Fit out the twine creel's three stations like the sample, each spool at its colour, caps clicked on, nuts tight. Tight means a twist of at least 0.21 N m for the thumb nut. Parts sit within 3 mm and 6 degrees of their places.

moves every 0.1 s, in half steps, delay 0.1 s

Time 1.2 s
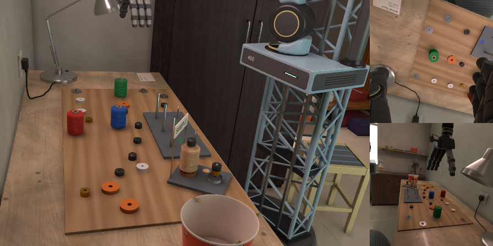C525 R456573652500600500552500415152t500408676i530590678m500590678r470590678e554443637

hold
R500498500
Re505506497
Re509514496
Re512520495
Re514524493
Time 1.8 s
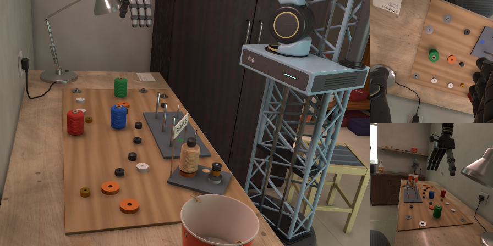C525 R456573652500600500552500415152t500408676i530590678m500590678r470590678e556446636

R500498500e515528492
Re517532492
R500498500e517532492
Re514532493
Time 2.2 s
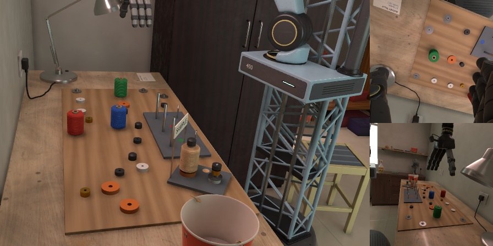C525 R456573652500600500552500415152t500408676i530590678m500590678r470590678e559452635

Re510528492
R500502500e508522494
Re505516497
hold
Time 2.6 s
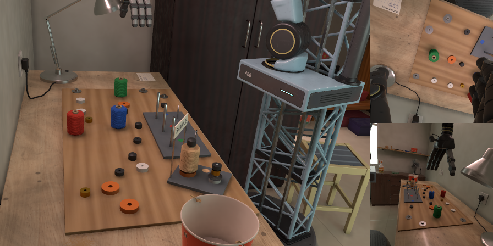C525 R456573652500600500552500415152t500408676i530590678m500590678r470590678e561457634

hold
hold
hold
R495502495t500502500i500498500m500498500r500498500
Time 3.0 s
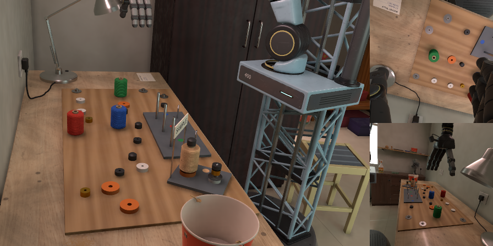C525 R456573652500600500552500415152t500408676i530590678m500590678r470590678e561457634

R490506489t500505500i500495500m500495500r500495500
R481516485t500508500i500492500m500492500r500492500
R476528481t500510500i500490500m500490500r500490500
R471540478t500510499i500490499m500490499r500490499
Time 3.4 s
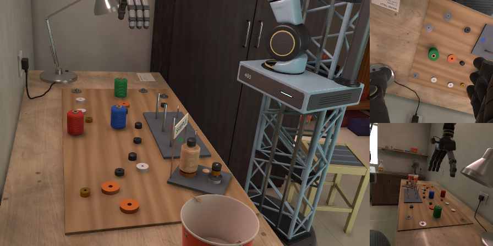C525 R453576649501600500552500415143t500416676i530581679m500581679r470581679e557459634

R468546473500498500500t500509499i500489499m500489499r500489499
R466550472t500507500i500490500m500490500r500490500
R466552472t500506500i500490500m500490500r500490500
R468554473499498502500t500506500i500489500m500489500r500489500
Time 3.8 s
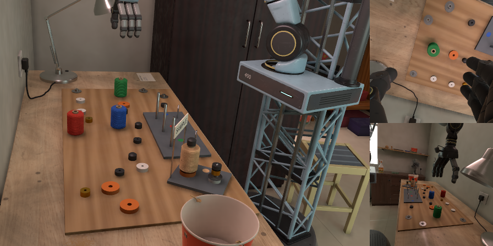C525 R446586643501600500553499415120t500425676i530569678m500569678r470569678e548463636

R468552473t500507500i500488500m500488500r500488500
R468552473499498502500t500508499i500488500m500488500r500488500
R466552472500498500500t500509499i500488500m500488500r500488500
R466554472500498500500t500509500i500489500m500489500r500489500
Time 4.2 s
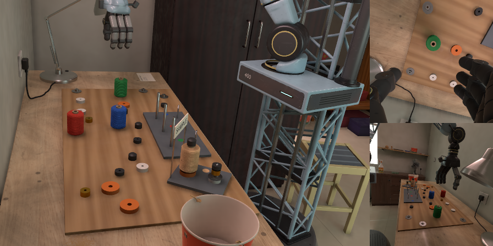C525 R439597638501600500554499416098t500434676i530554678m500554678r470554678e539469636

R466554472500498500500t500510500i500489500m500489500r500489500
R468552473499496502500t500510500i500488500m500488500r500488500
R469552471t500511500i500488500m500488500r500488500
R469552471t500511500i500488500m500488500r500488500
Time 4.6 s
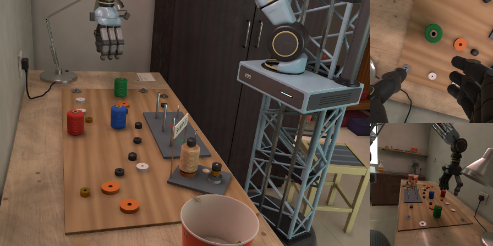C525 R432608632501600500556499417073t500444676i530541678m500541678r470541678e529476636

R466552472500498500500t500511500i500495500m500495500r500495500
R466552474t500511500i500495500m500495500r500495500
R466552472499498502500t500512500
R468554473499498502500t500512500
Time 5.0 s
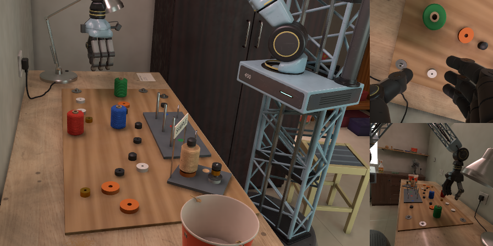C525 R425619627501600499556499417054t500456676i530533678m500533678r470533678e519484635

R468554473t500503500i500497500m500497500r500497500
R470554473500498500500t500511498i500493499m500493499r500493499
R469552475t500502500i500499500m500499500r500499500
R473550476499498502500t500504499i500499500m500499500r500499500
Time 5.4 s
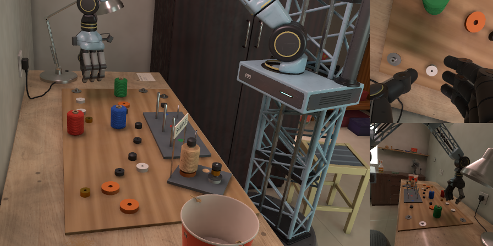C525 R418631621501600499558499418040t500466675i530529678m500529678r470529678e511493632

R475546479499498502500t500500501i500503500m500503500r500503500
R480542482
R483536485i500502500m500502500r500502500
R488530491
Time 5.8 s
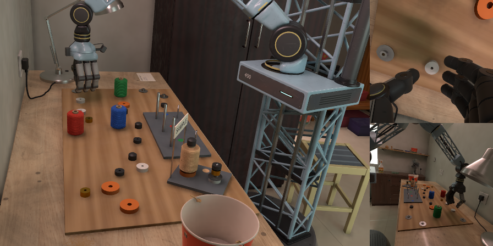C525 R414640618501600499558499419043t500465676i530531678m500531678r470531678e505500631

R491522494
R495518495
R499512498
R500506500
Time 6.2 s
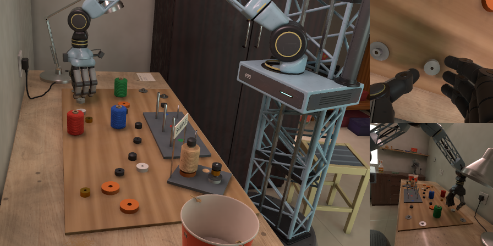C525 R412644617501600499558499419043t500465676i530531678m500531678r470531678e503503630

hold
R500500500
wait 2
R502504501
R502508499
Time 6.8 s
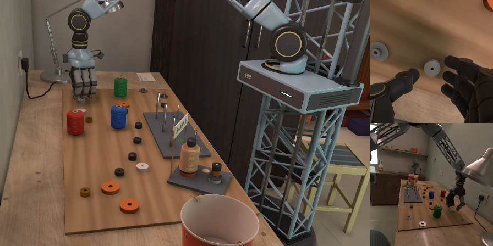C525 R412644617501600499558499419043t500465676i530531678m500531678r470531678e503503630

R502510499
R502510501
R502512501
R500512500
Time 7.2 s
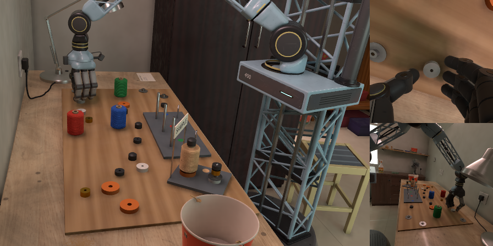C525 R413646617501600499558499419043t500465676i530531678m500531678r470531678e502505630

R500512500
R500512500
R500512500
R500512500
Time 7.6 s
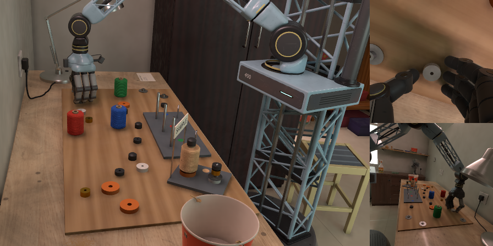C525 R413649617501600499558499419043t500465676i530531678m500531678r470531678e501506630

R500510500
R500510500
R500500500
hold
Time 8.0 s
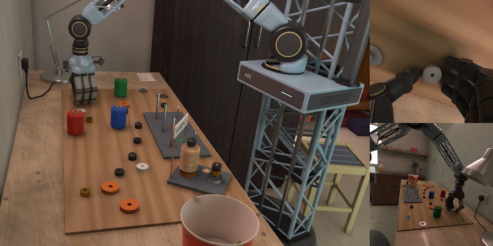C525 R413650617500600500558499419042t500466676i530531678m500531678r470531678e501507630

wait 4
Rt500500499
Rt500502499i500499500m500499500r500499500
Rt500505499i500496500m500496500r500496500
R502500501t500506500i500492500m500492500r500492500
Rt500504500i500496500m500496500r500496500
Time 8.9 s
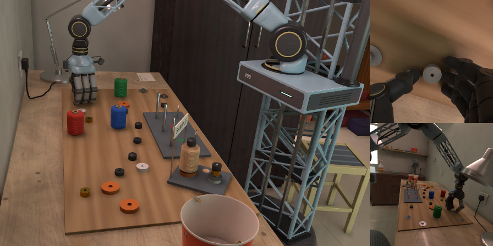C525 R413650617501600499558499419040t500467675i530530678m500530678r470530678e501507630

Rt500504500i500496500m500496500r500496500
Rt500504500i500496500m500496500r500496500
hold
R501500498t500501500i500501500m500499500r500501500
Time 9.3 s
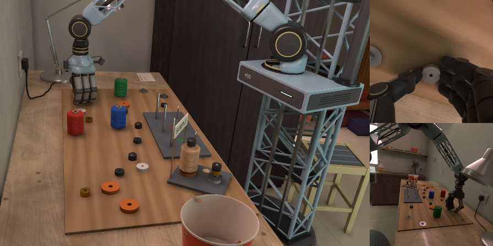C525 R413650617501600499558499419031t500472676i530524678m500525678r470524678e501507630

Rt500504499i500501500m500498499r500501500
hold
Rt500506499i500498500m500496499r500498500
hold
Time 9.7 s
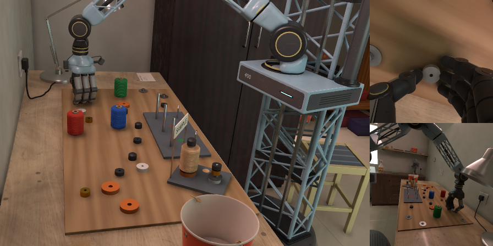C525 R413650617501600499558499419030t500473676i530524678m500526678r470524678e501507630

Rm500495499
Ri500498500m500494499r500498500
Rt500505499
hold
Ri500498499m500493498r500498499
hold
R500498500
R500492500
R500482500
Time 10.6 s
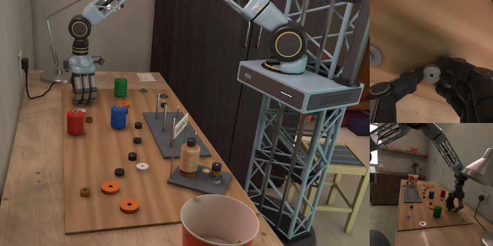C525 R413650617501600499558499419029t500474676i530520677m500526678r470520677e501507630

R504468499
R519444491500498500500
R540426482
R566424470500494500500
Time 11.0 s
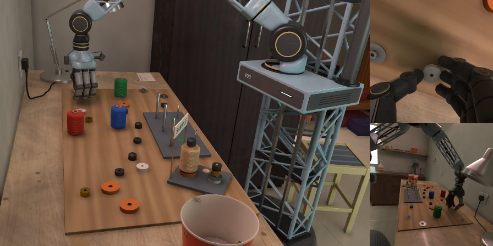C525 R415641615500600499559499419029t500474676i530520677m500526678r470520677e506498630

R585438461498492499500
R595452455499492498500
R599460454501492498500
R602468451501490498500
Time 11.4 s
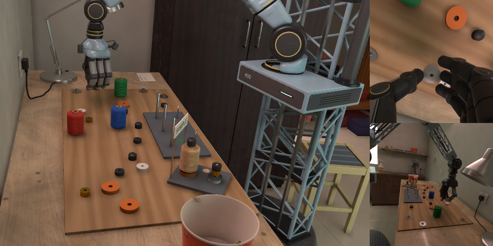C525 R430630608500600499562499422029t500474676i530520677m500526678r470520677e516486628

R602470451501490498500
R602470451499490498500
R602470451499490498500
R602472451499490498500
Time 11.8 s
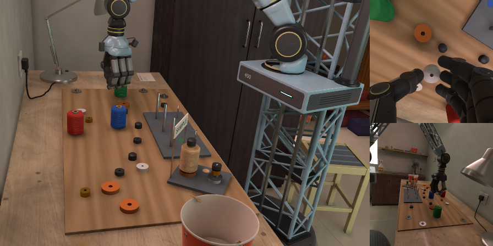C525 R454623597500600499568499427029t500474676i530520677m500526678r470520677e533470622

R602472451501490498500
R602470453501490498500
R604470453499490498500
R602472453499490498500
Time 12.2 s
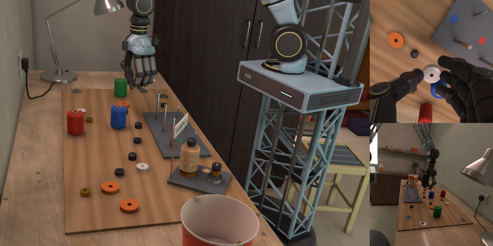C525 R475617586500600499573499432029t500474676i530520677m500526678r470520677e548460616

R602472453499490498500
R602472451501490498500
R602478451501490498500
R602494451499490498500
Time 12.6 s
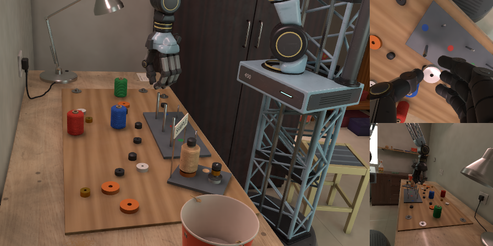C525 R493612577500600499577499437029t500474676i530520677m500526678r470520677e560454612

R597516454499492498500
R583546460499492498500
R560570469499492498500
R536578483
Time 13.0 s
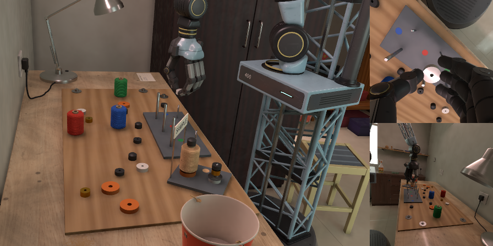C525 R515616567501600499582499442029t500474676i530520677m500526678r470520677e565453606

R517570492
R507552496500498500500
R503534497
R502516501
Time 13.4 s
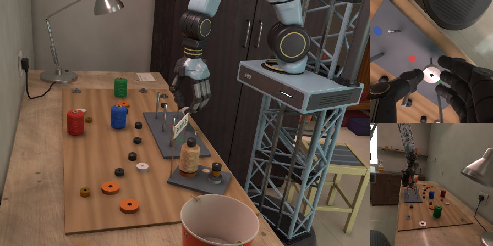C525 R518630565502600499583498444029t500474676i530520677m500526678r470520677e554457602

hold
hold
hold
hold
R501504502
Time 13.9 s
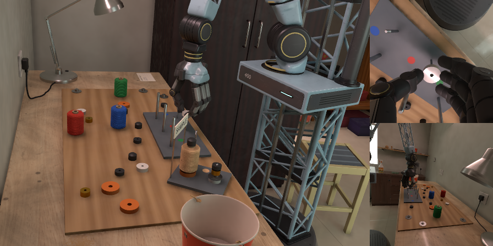C525 R518631565501600499583498444029t500474676i530520677m500526678r470520677e553458602

R501508502
R501510502
R500510500
R500510500
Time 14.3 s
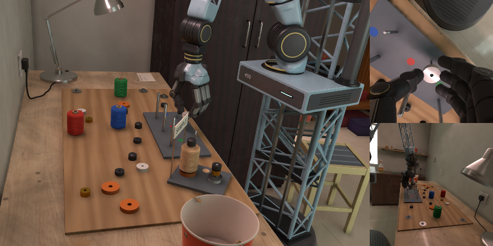C525 R518633566501600499583498444029t500474676i530520677m500526678r470520677e551458601

R500508500
R499506502
hold
R500500500
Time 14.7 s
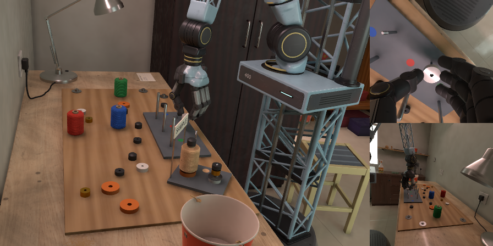C525 R518634566501600499583498444029t500474676i530520677m500526678r470520677e550459600

hold
hold
hold
R500512500
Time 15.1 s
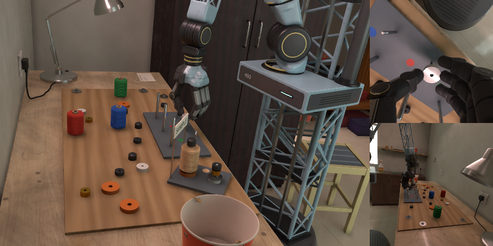C525 R518634566501600499583498444029t500474676i530520677m500526678r470520677e550459600

R500526500
R500536500
R500538500
R500536500
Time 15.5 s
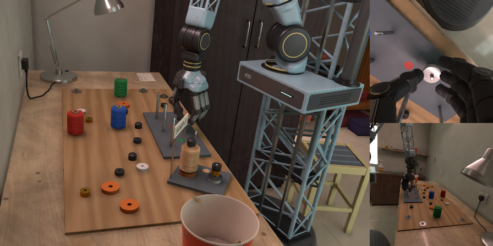C525 R518641566502600499583498444029t500474676i530520677m500526678r470520677e544463596

R500534500t500504499m500495499
R500526500t500501500m500498500
R501516498t500499500m500501500
R500506500i500501500r500501500
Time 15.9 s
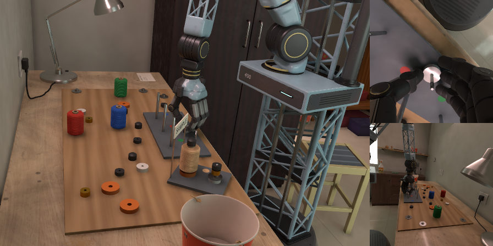C525 R518646566501600499583498444030t500473676i530520677m500527679r470520677e539466592

R500502500t500499500i500502500m500501500r500502500
Rt500499500m500501500
Rt500496500i500504500m500503500r500504500
Rt500493500i500507501m500505500r500507501
Rt500493500i500508501m500504500r500508501
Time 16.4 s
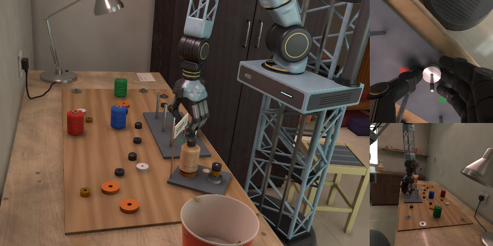C525 R518647566501600499583499444035t500471676i530523677m500529679r470523677e539466591

Rt500494500m500501500
Rt500497499m500499499
R500496500t500500499i500502500r500502500
R500492500t500502499
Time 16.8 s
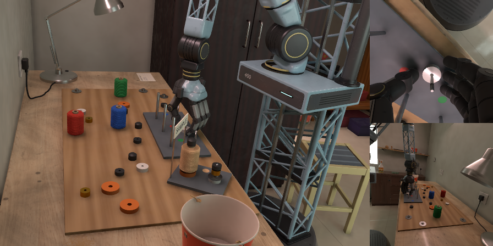C525 R518646566501600499583499444042t500465676i530530678m500531678r470530678e539466591

R500476500t500502500
R502456501t500500501i500502500m500502500r500502500
R499426502e569456543
R499406498e593448548
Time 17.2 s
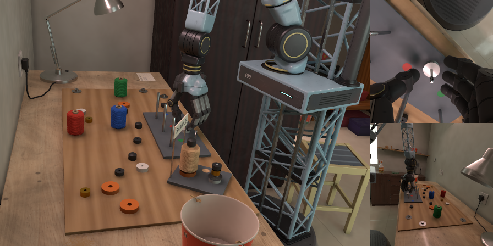C525 R518638566501600499583499444043t500466676i530531678m500532678r470531678e548461597

R491396479e595454540
R481400462500496500500
R468420435501492498500
R461442415501492498500
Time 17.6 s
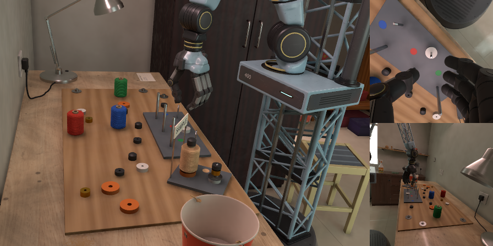C525 R515618559501600499584499446044t500465676i530532678m500532678r470532678e564453602

R454466401499492498500
R451480396498490499500
R452490394500490500500
R450496393500490500500
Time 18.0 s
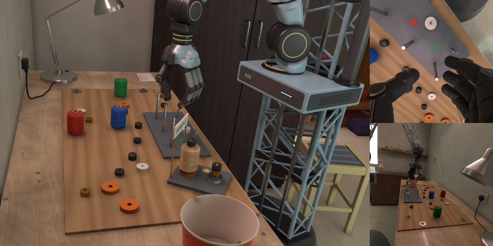C525 R505612538502600500588498452044t500465676i530532678m500532678r470532678e555457596

R450498393498490501500
R451502396498490501500
R453512396498490501500
R454528401499492502500
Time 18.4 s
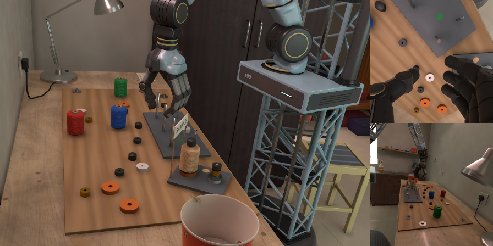C525 R494613516502600500591498459044t500465676i530532678m500532678r470532678e542466586

R459554412499492502500
R466574427498490501500
R475592448498490501500
R482598466498492501500
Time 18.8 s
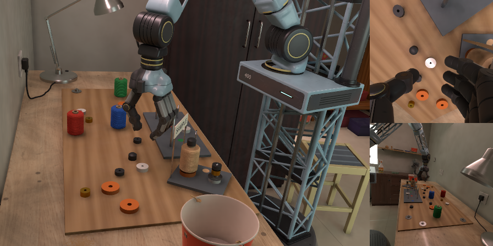C525 R487627500502600500594498465044t500465676i530532678m500532678r470532678e528479574

R492590483
R496574491499498502500
R499552498499498502500
R500534500
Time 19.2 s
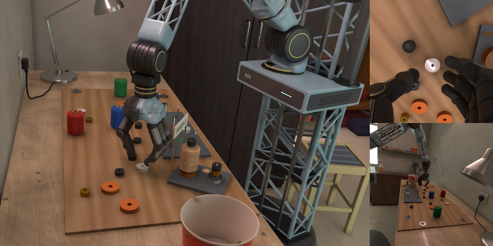C525 R486642498502600500594498467044t500465676i530532678m500532678r470532678e522487568

R499516502
hold
hold
hold
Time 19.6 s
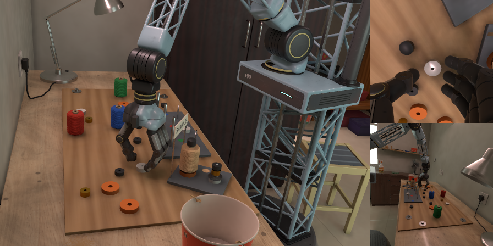C525 R485645498501600500594499467044t500465676i530532678m500532678r470532678e521489566

hold
R503506505
R505514505
R503520505
R501522502
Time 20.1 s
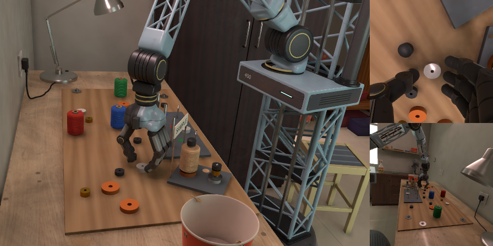C525 R486647498501600500594499467044t500465676i530532678m500532678r470532678e520490566

R501516502
R502510501t500503499i500499500m500499500r500499500
R501504498t500506499i500495500m500495500r500495500
R501504498i500492500m500492500r500492500
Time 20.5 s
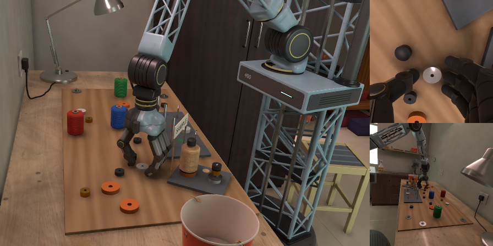C525 R486650499501600500594499467041t500467676i530531678m500531678r470531678e519492565

R500502500t500505500i500496500m500495500r500496500
Rt500504500i500495500m500495500r500495500
Rt500504500i500496500m500496500r500496500
Rt500501500i500501500m500499500r500501500
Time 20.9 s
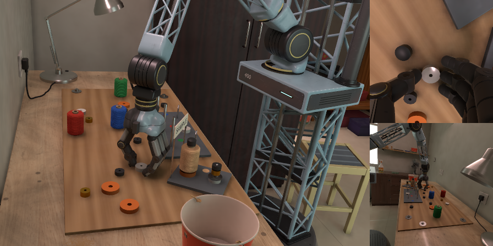C525 R486650499501600500594499467032t500470676i530524678m500526678r470524678e519492565

Rt500503499i500501500m500499499r500501500
Rt500506498i500500499m500498499r500500499
hold
R500498500i500498499m500496499r500498499
R500494500
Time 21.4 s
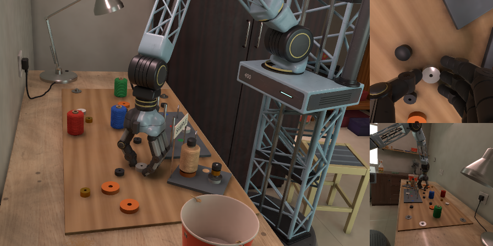C525 R486650499501600500594499467031t500472675i530524677m500526678r470524677e519492565

R500484500i500499500r500499500
R502472501
R502444501
R503418505500502500500
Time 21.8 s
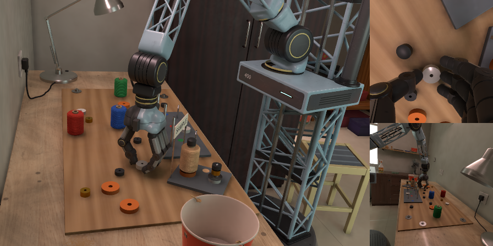C525 R486646499501600500594499467031t500472675i530523677m500526678r470523677e522488567

R506398510500506500500
R513394514501508498500
R520396520501508498500
R528400528501508498500
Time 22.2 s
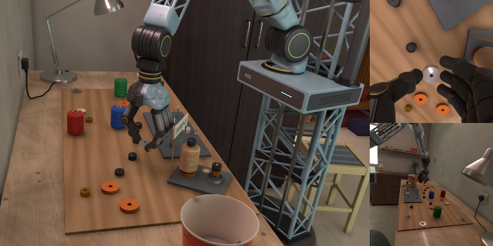C525 R488625501501600499593498463031t500472675i530523677m500526678r470523677e532476576

R537408541500508500500
R547418550500510500500m500495499
R556434561501510498500
R565448567501508498500
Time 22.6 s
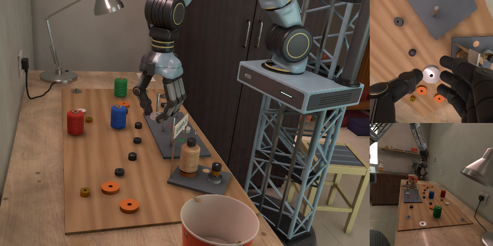C525 R497607509501600498590499457031t500472675i530523677m500526678r470523677e547463586

R571468575502508499500
R574482578502508499500
R572502577501510498500
R570522577501510498500
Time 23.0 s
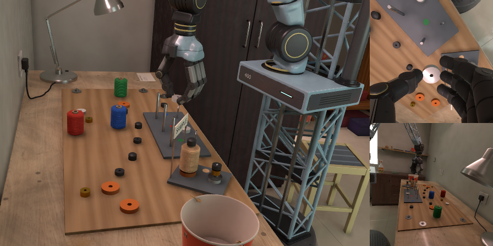C525 R511601524501600499588499452031t500472675i530523677m500526678r470523677e565454595

R563550567501510498500
R550572553502508499500
R534588536501506498500
R522590525501506498500
